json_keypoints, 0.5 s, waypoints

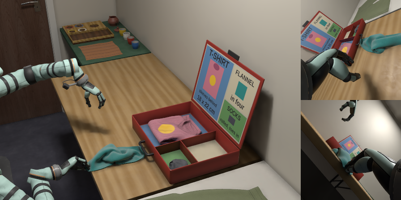R 511 -111 788, 78 0 -62, 61 14 78, 0, tips 11 35 106, 18 41 105, 3 43 106. L 623 102 948, 0 0 -100, -82 57 0, 35, tips 13 -16 105, 18 -63 105, 4 -63 105. Base. Camera 291 -1420 1882, 32 80 -51, 92 -38 -2
{"right": {"points": [417.3, -111.0, 862.0, 505.2, -112.0, 779.7, 517.5, -109.2, 795.3], "thumb": [11.2, 35.0, 105.5], "index": [18.3, 41.5, 105.3], "middle": [2.6, 42.6, 106.2]}, "left": {"points": [623.1, 101.6, 1067.8, 600.8, 117.2, 947.8, 645.7, 86.0, 947.8], "thumb": [13.1, -15.6, 104.6], "index": [17.6, -62.7, 105.3], "middle": [3.6, -63.1, 105.3]}, "base": [0.0, 0.0, 0.000]}

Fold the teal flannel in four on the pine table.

{"right": {"points": [422.9, -113.6, 895.2, 510.7, -114.6, 812.8, 523.0, -111.8, 828.4], "thumb": [18.5, 76.8, 79.0], "index": [13.7, 14.0, 88.3], "middle": [5.0, 26.8, 96.8]}, "left": {"points": [623.6, 101.4, 1067.4, 601.1, 116.9, 947.4, 646.2, 86.0, 947.4], "thumb": [12.7, -14.7, 104.7], "middle": [3.8, -62.7, 105.1]}, "base": [0.1, -0.1, 0.000]}
